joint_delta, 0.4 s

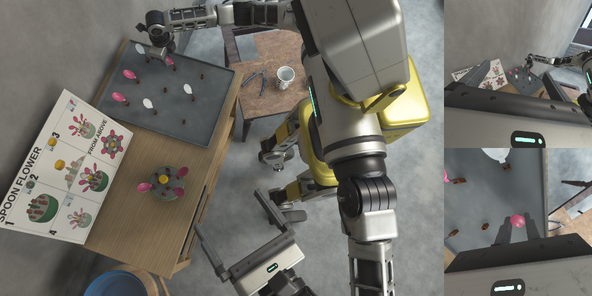R joints 34 41 -25 67 47 -91 28, 480 -414 66, 0 0 -100, -43 -90 1, 27. L joints 6 74 40 124 -43 63 -34, 332 233 578, 43 -89 -16, -90 -40 -19, 110. Torso joints 475. Base. Camera 356 283 1113, -4 -29 -96, -99 12 0

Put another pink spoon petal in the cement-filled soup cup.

R510507513577506430568473 L500500500500500501500500 B500500500
